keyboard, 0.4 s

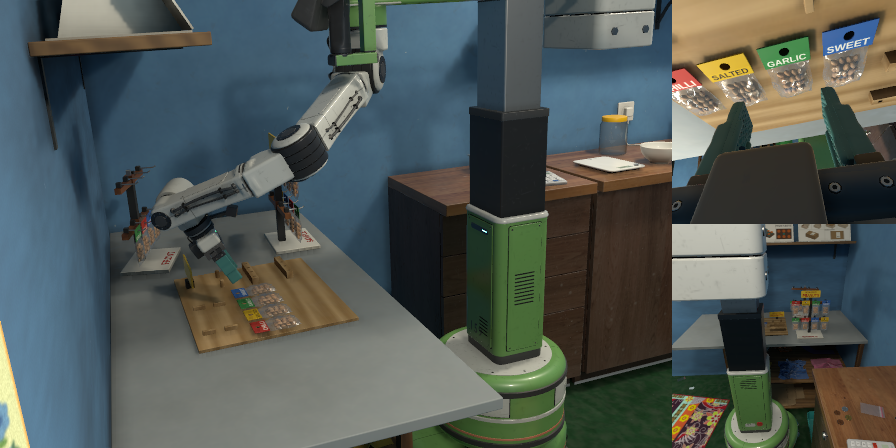R -281 552 1474, 45 88 16, -29 -2 96, 63. Base. Camera 1459, -2 29 96, 100 6 0

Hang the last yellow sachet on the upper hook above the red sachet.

> d40 f35 s46 i1 q2 l5
